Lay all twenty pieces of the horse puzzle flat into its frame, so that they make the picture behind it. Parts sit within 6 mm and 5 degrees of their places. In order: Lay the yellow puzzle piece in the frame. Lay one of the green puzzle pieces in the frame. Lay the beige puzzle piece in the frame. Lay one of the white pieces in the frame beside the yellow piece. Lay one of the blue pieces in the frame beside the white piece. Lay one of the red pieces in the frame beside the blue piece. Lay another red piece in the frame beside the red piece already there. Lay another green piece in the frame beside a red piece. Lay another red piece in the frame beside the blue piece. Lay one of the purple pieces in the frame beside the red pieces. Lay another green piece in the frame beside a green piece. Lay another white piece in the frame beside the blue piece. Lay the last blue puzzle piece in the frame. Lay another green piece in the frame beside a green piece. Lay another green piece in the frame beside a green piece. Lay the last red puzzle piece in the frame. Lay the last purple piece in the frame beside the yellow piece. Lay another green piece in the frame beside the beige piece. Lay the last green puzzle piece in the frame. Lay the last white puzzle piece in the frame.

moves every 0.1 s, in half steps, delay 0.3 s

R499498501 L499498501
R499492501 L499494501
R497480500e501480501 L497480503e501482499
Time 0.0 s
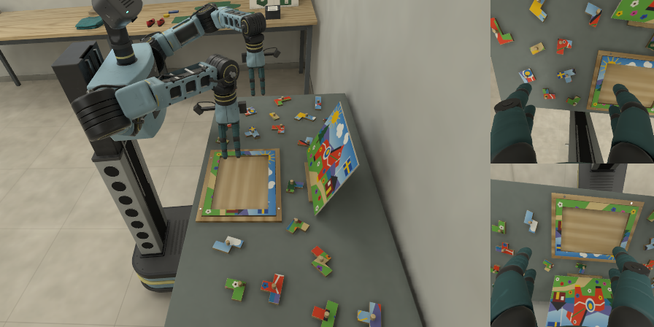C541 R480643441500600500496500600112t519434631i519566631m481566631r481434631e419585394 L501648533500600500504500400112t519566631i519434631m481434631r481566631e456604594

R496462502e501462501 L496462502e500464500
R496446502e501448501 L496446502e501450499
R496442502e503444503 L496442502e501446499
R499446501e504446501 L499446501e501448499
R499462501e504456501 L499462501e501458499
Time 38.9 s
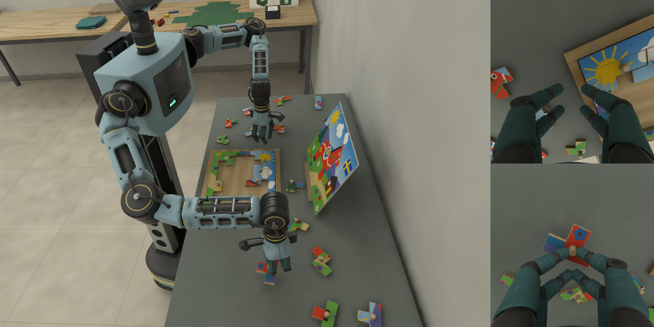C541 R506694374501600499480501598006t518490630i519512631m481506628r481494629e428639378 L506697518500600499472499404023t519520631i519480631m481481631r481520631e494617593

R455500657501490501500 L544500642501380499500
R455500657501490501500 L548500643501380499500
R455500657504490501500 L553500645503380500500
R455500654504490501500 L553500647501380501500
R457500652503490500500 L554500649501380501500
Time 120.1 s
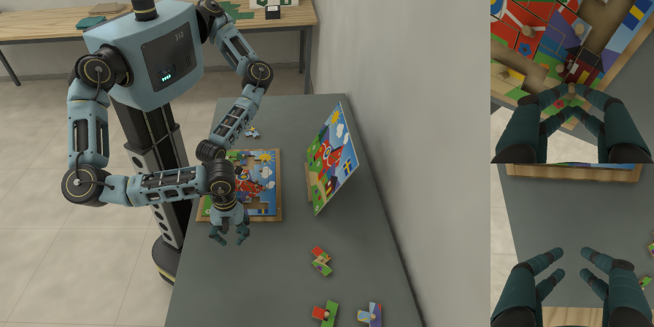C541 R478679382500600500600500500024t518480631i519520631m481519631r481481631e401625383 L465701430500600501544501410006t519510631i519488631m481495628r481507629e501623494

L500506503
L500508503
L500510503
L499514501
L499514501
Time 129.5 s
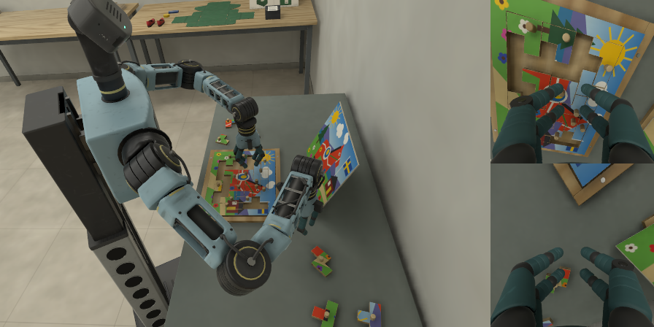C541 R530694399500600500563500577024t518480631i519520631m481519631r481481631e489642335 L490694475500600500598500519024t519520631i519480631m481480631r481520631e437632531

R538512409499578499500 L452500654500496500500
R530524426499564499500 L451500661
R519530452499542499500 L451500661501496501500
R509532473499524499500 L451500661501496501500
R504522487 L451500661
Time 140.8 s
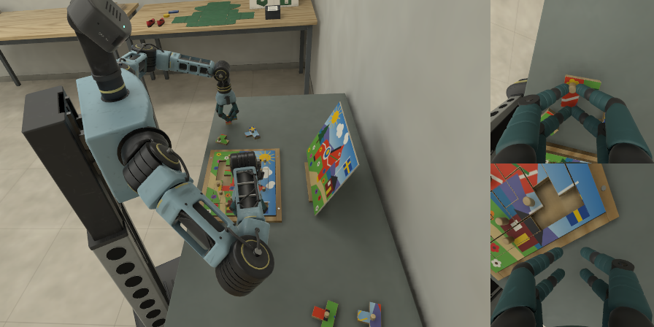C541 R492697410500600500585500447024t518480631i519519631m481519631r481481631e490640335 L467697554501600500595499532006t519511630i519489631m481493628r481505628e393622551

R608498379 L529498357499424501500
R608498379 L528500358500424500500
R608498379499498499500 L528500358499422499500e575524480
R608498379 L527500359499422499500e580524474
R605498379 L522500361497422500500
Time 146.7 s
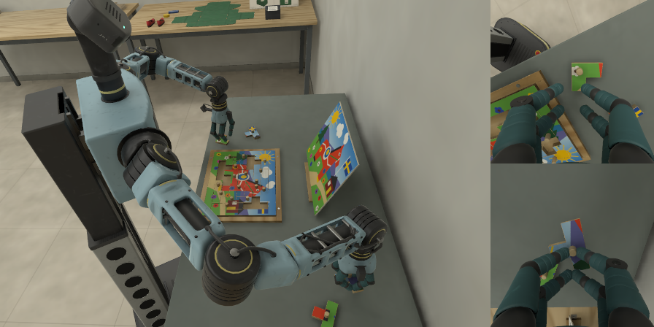C541 R551694360501600500600499509006t518490630i519512631m481506628r481494628e486622324 L463699524500600499549501587024t519520631i519480631m481480631r481520631e393624550

R442498653501408501500e539536551
R441498654501408501500e544542564
R438498654500408500500e545542574 L499500499
R437498656500408500500
R437498656500410500500
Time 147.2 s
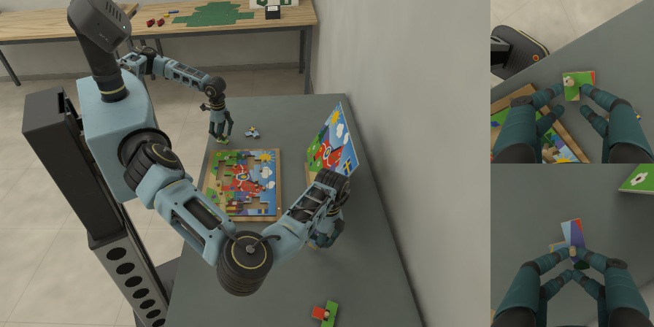C541 R540694392500600500572500570006t518490630i519512631m481506628r481494628e493630333 L461700526500600500552500585024t519520631i519480631m481480631r481520631e392624551

R434498656501410501500
R431498656501410501500
R430498657503408500500
R428498656503408500500
R427498657503408500500
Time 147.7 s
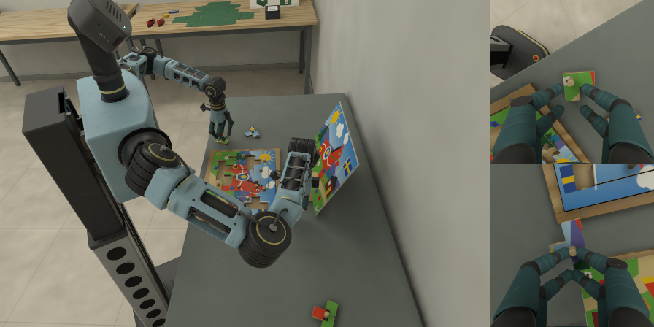C541 R528694422500600499520501598006t518490630i519512631m481506628r481494628e500638348 L461700526500600500552500585024t519520631i519480631m481480631r481520631e392624550

R426498656500408500500
R424498654500410500500 L499500499
R421498652501410499500e485484649
R420498647503412500500
R425500636503416500500
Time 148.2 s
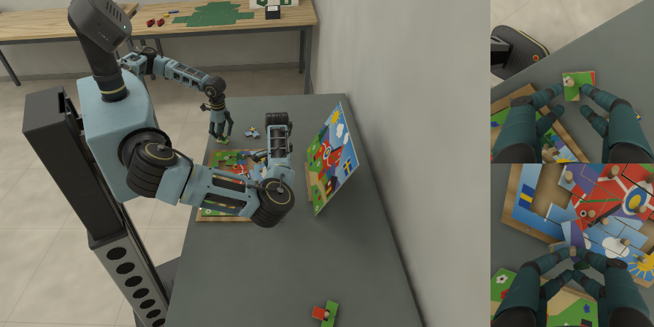C541 R511694459500600499448501585006t518490630i519512631m481506628r481494628e504642383 L461701526500600500552500585024t519520631i519480631m481480631r481520631e392624550

R432504620503426500500
R445514595503440500500
R459524569503456500500
R477532542503474500500
R489532517
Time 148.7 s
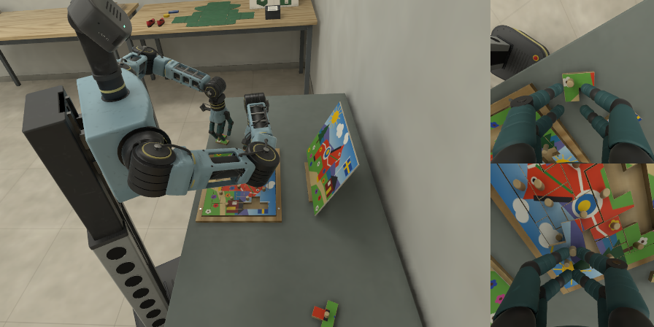C541 R496695487500600499409500542006t518490630i519512631m481506628r481494628e496638411 L461701526500600500552500585024t519520631i519480631m481480631r481520631e392624550

R497522503
R500512497
hold
hold
hold
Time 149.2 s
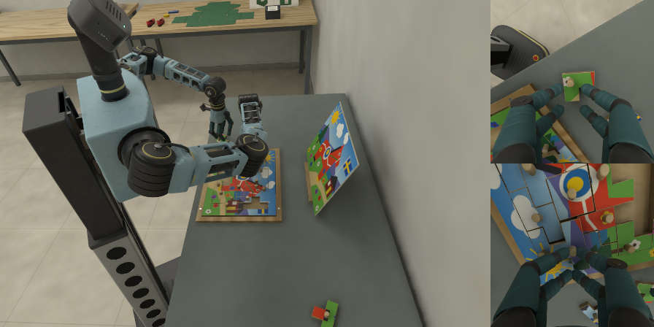C541 R493700493500600500405500531006t518490630i519512631m481506628r481494628e492639416 L461701526500600500552500585024t519520631i519480631m481480631r481520631e392624550

hold
hold
hold
R501498493 L501498496
hold
L500498494
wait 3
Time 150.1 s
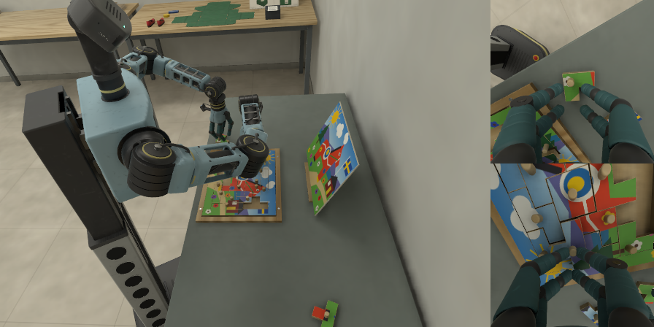C541 R493701492500600500405500532006t518490630i519512631m481506628r481494628e492639415 L462701526500600500552500585024t519520631i519480631m481480631r481520631e392624550

R500500497501496501500 L497504497
R500502497503494503500 L494512497
R500504497 L494518497
R499506499501496501500 L496522496
R499508499 L497518497
R499510499 L499512499
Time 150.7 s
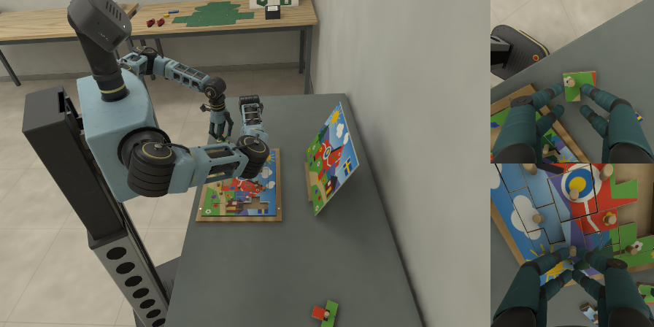C541 R494701492499600501404499530006t518490630i519512631m481506628r481494628e493639415 L461702526500600500552500585024t519520631i519480631m481480631r481520631e392625550

R500512497 L499506499
R498514496
R498512496i500482491
hold
hold
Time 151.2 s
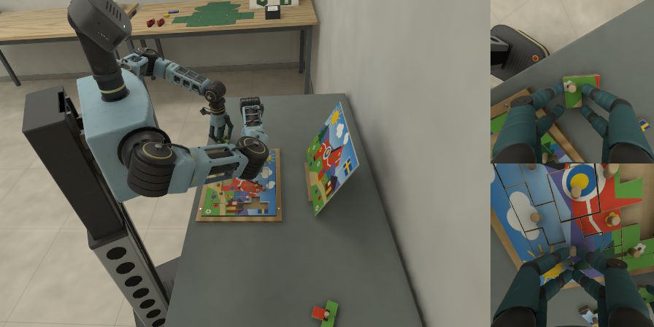C541 R494703492499600501404498528006t518490630i519512631m481506628r481494628e492640415 L461705526500600500552500585024t519520631i519480631m481480631r481520631e392625550

hold
R500500497t500505498i500491496m500495497r500505497 Lt500495500i500505500m500505500r500495500
Rt500501500i500501500m500500501r500499500
R500498497t500498500i500502500m500502500r500498500 Lt500494500i500505500m500505500r500495500
R500496497t500496500i500504500m500504500r500496500 L500498497t500494500i500505500m500505500r500495500
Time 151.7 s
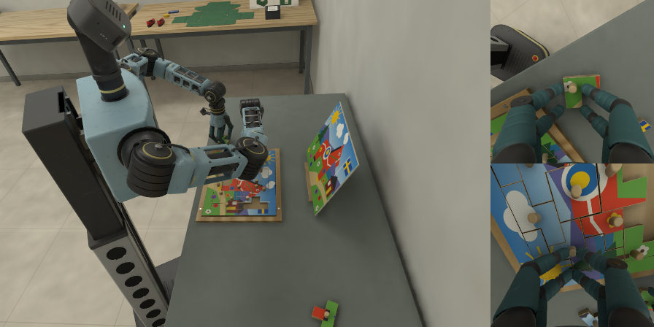C541 R493704492499600501404498528006t518490630i519512630m481506628r481494628e492640415 L461705526500600500552500585023t519520631i519480631m481480631r481520631e392626550

R498482496t500492500i500507500m500509501r500492501 Lt500495500i500505500m500505500r500495500
R500468492t500492500i500507500m500510501r500491501 Li500505500m500505500r500495500
R509460464500506500500t500495501i500503501m500509502r500492502 Lt500496498i500506498m500505498r500495498
R521464429500512500500m500506501r500494501 Lt500492496i500512494m500510495r500490495
R536476387500518500500r500496501e557504394 Lt500489495i500516492m500513493r500487493
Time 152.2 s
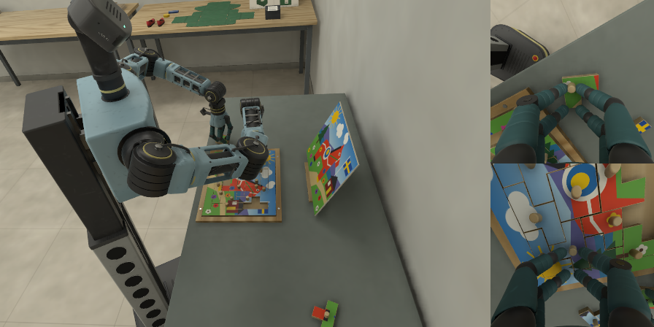C541 R494703492499600501404498528018t518483631i519518631m481512629r481488629e492640415 L461705526500600500552500585009t519512632i519486631m481488631r481512631e392626550

R545488360500522500500e557506366 L500494497t500490495i500516492
R549494345500524500500 L500482497t500490495r500490495
R550498338499524501500 L500466494500502500500i500516492m500509495
R549498336497526500500 L498448482500516500500
R550500335497526500500 L499438463500538500500
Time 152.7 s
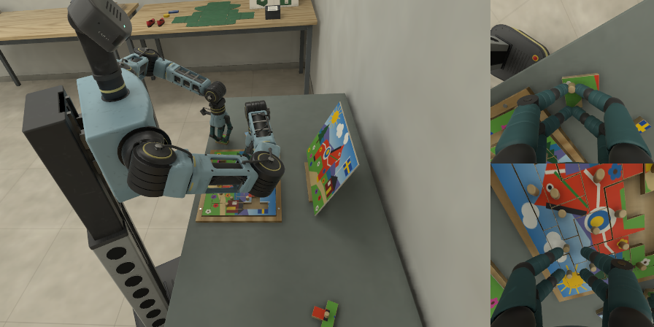C541 R501697470500600502408499540024t518480631i519520631m481519631r481481631e503641392 L461704526500600500552500585006t519510630i519488631m481494628r481506628e392625550

R550500335497526500500 L501448438501570501500
R552500333497526500500 L501468415501594501500
R552500333497526500500 L501486401500612500500e551506496
R552500333497526500500 L498494398500620500500
R550500335499526501500 L498498401500622500500
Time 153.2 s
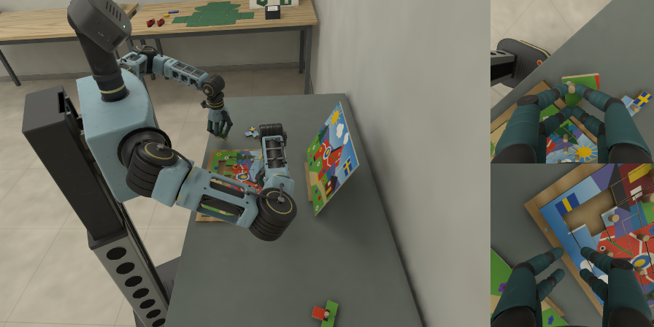C541 R511697440500600502416499555024t518480631i519520631m481519631r481480631e505640366 L461695519500600500572500569006t519510630i519488630m481494628r481506628e392623551

R547500335499526501500 L495498404500622500500
R549498336497526500500 L497498408499622501500
R549498336497524500500 L497498411499622501500
R549498336497524500500 L498500415499622501500
R550498338497526500500 L500500417499622499500e570506473
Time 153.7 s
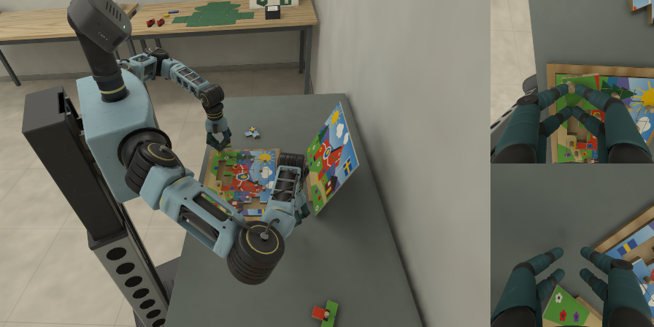C541 R522697405500600502428499569024t518480631i519520631m481519631r481480631e496631337 L461694498500600501599500489006t519510630i519488630m481494628r481506628e404626549

R549498339499526499500 L501500421499622499500e572498472
R548498341499526499500 L504500424499620499500
R545498349499524499500 L506500431500614500500
R540498363499522499500 L507504438500604500500
R533504385497518500500 L507514452500584500500
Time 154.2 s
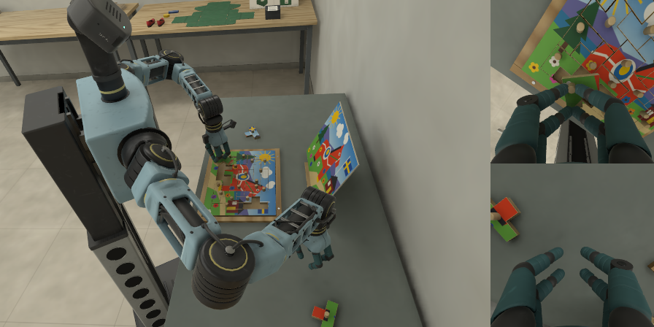C541 R533697371500600501442499582024t518480631i519520631m481519631r481480631e483618321 L462694480500600501553501415006t519510630i519488630m481494628r481506628e419628544

R526508406497514500500 L506526465497564500500
R518514435499510499500 L504532479497538500500
R510516457 L500534492
R504512479499504499500 L499524499
R500506492 L497512500500502500500
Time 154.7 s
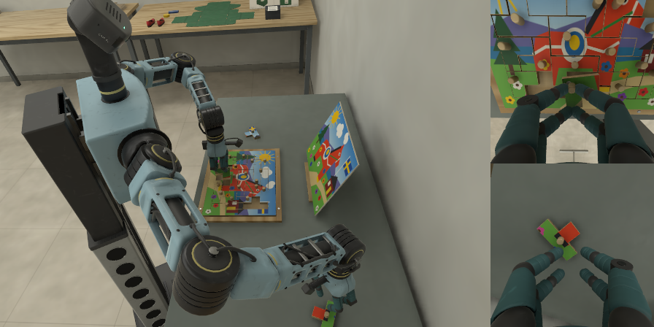C541 R541699344500600501455499589024t518480631i519520631m481519631r481480631e477612316 L464698469500600500488500401006t519510630i519488630m481494628r481506628e432629537

hold
hold
hold
hold
hold
R497498503 L497500503
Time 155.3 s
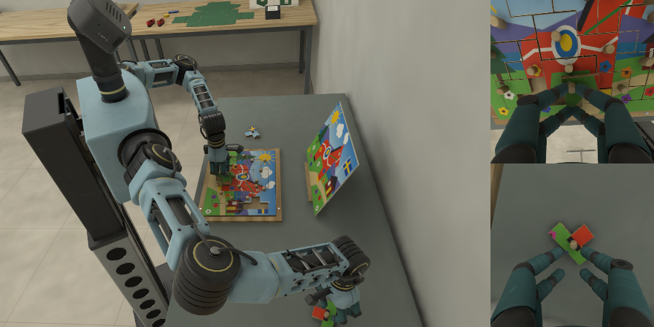C541 R542701341500600500456500590024t518480631i519520631m481519631r481480631e477613317 L464701468499600500486500401006t519510630i519488630m481494628r481506628e432630536

R497498506 L496500504
hold
R496498504
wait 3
R496504499 L499500501501504499500
R493510499 L499502501503508500500
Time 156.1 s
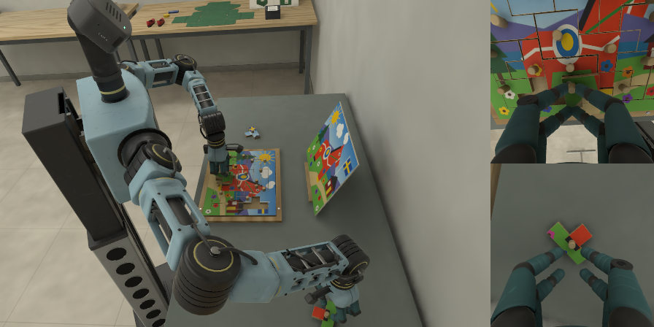C541 R542701342500600500456500590024t518480631i519520631m481519631r481480631e477613317 L463701469499600500486500401006t519510630i519488630m481494628r481506628e432630536

R493518499 L499504501
R494520500 L499506501
R497518500 L497508503
R499512501 L496512502
R497506500 L497514500
L497516500
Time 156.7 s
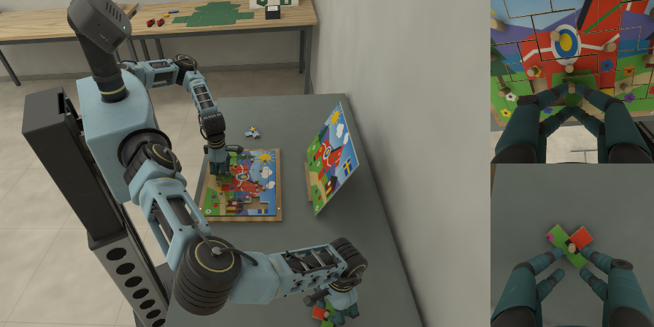C541 R541703341500600500456500590024t518480631i519520631m481519631r481480631e477613317 L464701469499600502482501402006t519510630i519488630m481494628r481506628e432630536

L499512501
hold
R499498501
hold
hold
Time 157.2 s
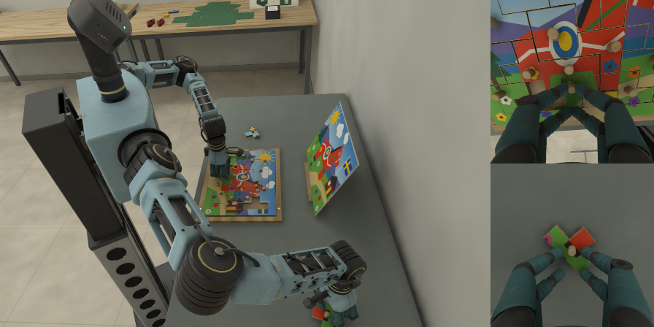C541 R541705341500600500456500590024t518480631i519520631m481519631r481480631e478614317 L464704469499600502482502402006t519510630i519488630m481494628r481506628e432631535

Rt500506500i500494500m500496501r500504501 Lt500495499i500509497m500505498r500495498
L497500500t500499500i500499500m500501500r500501500
Rt500506499i500494499m500496500r500504500 L497498500t500502500i500498500m500498500r500502500
Rt500506500i500494500m500494500r500506500 L497496500t500504500i500496500m500496500r500504500
Rt500505500i500495500m500494500r500506500 L499484501t500507500i500494500m500492501r500508501
Rt501500500i500499500m500495500r500505500 L499472504t500507500i500493500m500490502r500509502
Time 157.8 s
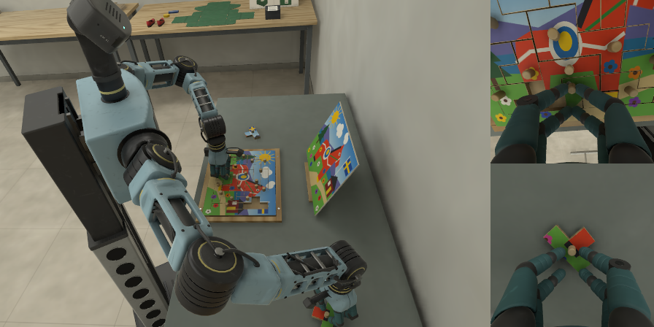C541 R541705341500600500456500590016t518484632i519516632m481517631r481483631e478614317 L464704469500600502482501402007t519511631i519487630m481494628r481507629e432631535

Rt500504498i500493497m500495498r500505498 L506464525500496500500i500496500m500491502r500508502
R497496500t500508496i500487494m500490495r500510495 L517464555500492500500r500506501
R499482501t500511495i500483492m500487493r500513493 L529472589499486499500m500496501r500504501
R496464504500502500500t500511495i500483492m500489494r500511494 L538484614499480499500t500500501
R486446520500512500500t500512495i500482492m500489495r500511495 L544492631499476499500
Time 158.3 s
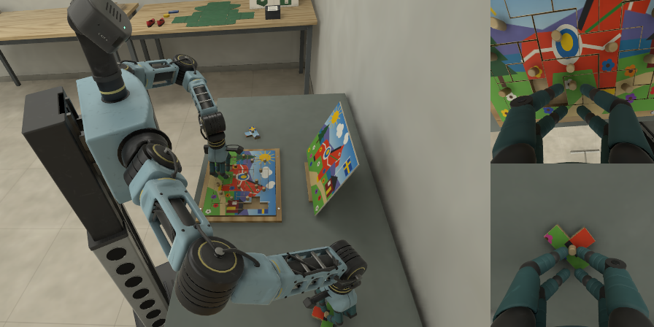C541 R541705341500600500456500590009t519488631i519513632m481510631r481490631e478614317 L464701470499600502483501402023t519519630i519480631m481484630r481516630e431630536

R475438543500524500500 L548498638500476500500
R459448574500546500500 L550498642501476499500
R443468603500562500500 L550498642501476499500
R430484622500574500500 L548500640501476499500
R426494632500580500500 L547500636501476499500
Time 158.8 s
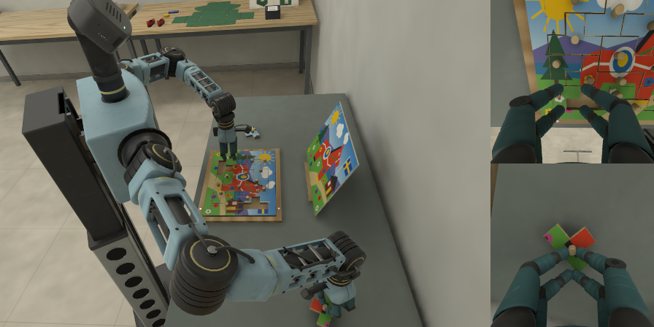C541 R540698344500600500462500592006t519489630i519511631m481505629r481494629e476611316 L472697492499600500496500400024t519520631i519480631m481481631r481519631e419624545

R422498633501582501500 L542500626501478499500e494492503
R421500635503582500500 L539502612501480499500e503492500
R418500635503582500500 L533506595501484499500
R417500636503582500500e553554543 L527510576501486499500
R417500636501582501500e561560552 L518516553
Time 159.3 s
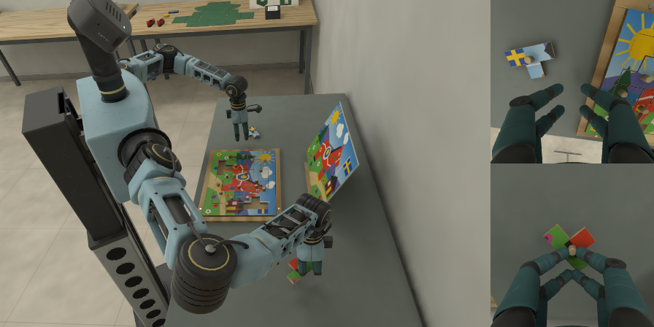C541 R527694368501600499512501599006t519489630i519512631m481505629r481494629e477612317 L483697521499600500514500401023t519520631i519480631m481481631r481519631e414622547

R415498635501582501500 L512518534501494499500
R414498636501582501500
R412498638501582499500 L500506506
R411500639501584499500
R410500641501584499500i501481491
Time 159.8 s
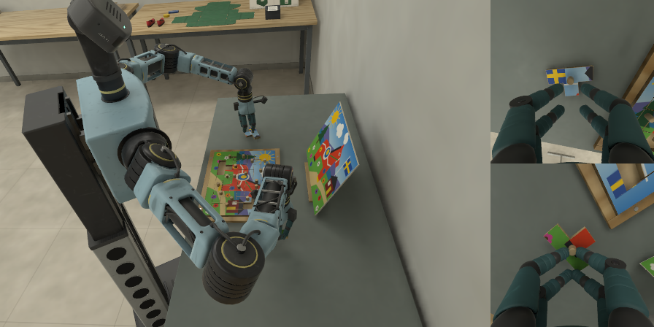C541 R508694400500600499570500572006t519489630i519512631m481505629r481494629e490626329 L489700537500600500523500403023t519520631i519480631m481481631r481519631e416623547

R410500641503584500500e534582646
R410498643503582500500e520574658
R408498645503582500500
R407498646503582500500e492550670
R408498648503582500500e481532670
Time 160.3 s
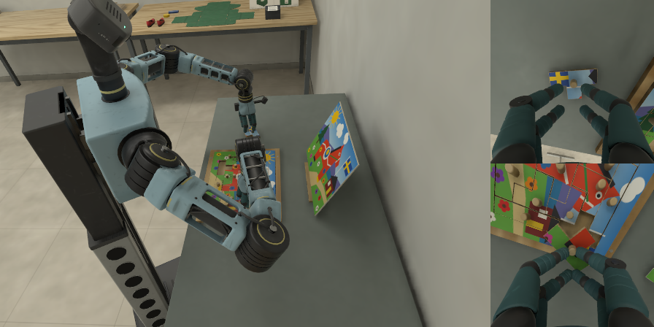C541 R491694426501600499597500525006t519489630i519511631m481505629r481494629e499642351 L489700538500600500523500403023t519520631i519480631m481481631r481519631e416623547

R413498646501580499500e465522666
R418500638503576500500e448520650
R425504625503570500500e439516630
R439514602503558500500
R454524577503544500500
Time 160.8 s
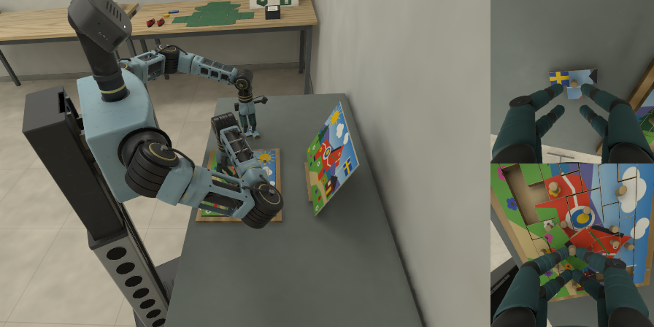C541 R473694457500600499594499467006t519489630i519511631m481505629r481494629e497652387 L489701538500600500523500403023t519520631i519480631m481481631r481519631e416623547

R473532546503526500500
R489532520
R497524503
R500514497
hold
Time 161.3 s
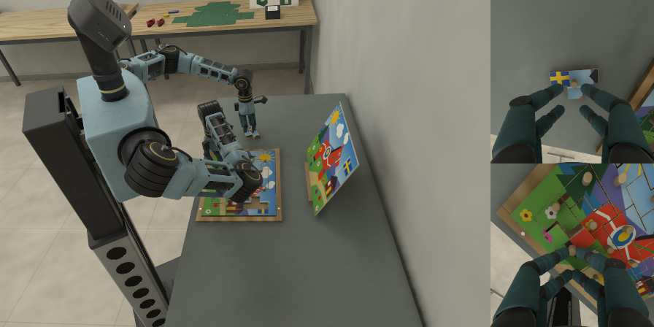C541 R460697479500600498574499433006t519489630i519511631m481505629r481494629e486655408 L489701538500600500523500403023t519520631i519480631m481481631r481519631e416623547

hold
hold
hold
hold
hold
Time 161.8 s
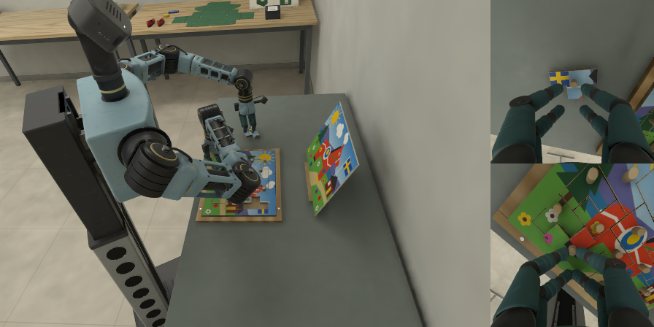C541 R460701479500600499573499432006t519489630i519511631m481505629r481494629e485656408 L489701538500600500523500403023t519520631i519480631m481481631r481519631e416623547

R501498496 L500498494
hold
R501500496 L500498494
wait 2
R498498496t500511496i501481491
Ri501481491
Ri501481491 L500500497
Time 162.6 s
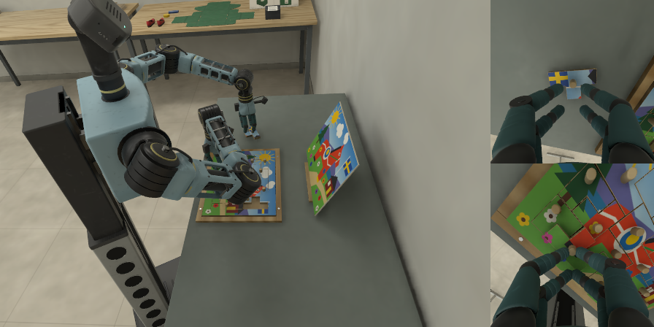C541 R460701479500600499573500432006t519489630i519511631m481505629r481494629e485656407 L489701537500600500523500403023t519520631i519480631m481481631r481519631e416623546

R499498499497496497500i501481491 L498506496
R497498497496494496500i501481491 L497514494
R497500497497494497500i501481491 L496520496
Ri501481490 L497520497
R500504497i501481490 L499516499
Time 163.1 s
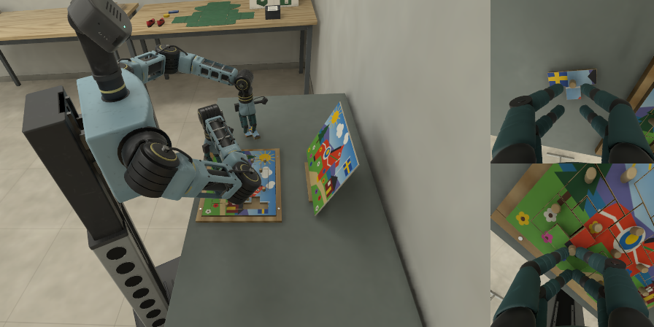C541 R460701479501600499574498433006t519489631i519511631m481505629r481494629e485656408 L489701537500600500523500403023t519520631i519480631m481481631r481519631e416623546

R500506497i501481491 L500510497
R500508497i501481491
R500512497i501481491
R500516497i501481491 L497500497
R498516496i502481491
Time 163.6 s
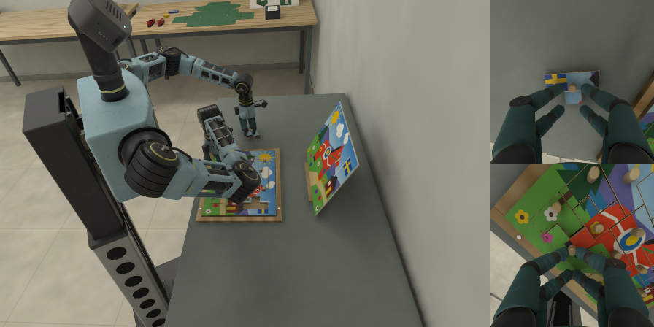C541 R460702479501600498575497434006t519489631i519511631m481505629r481494629e485655408 L489705537500600500523500403023t519520631i519480631m481481631r481519631e417624546

Ri502481491
Ri502481491
Ri502481491
Ri502481491
Ri502481491
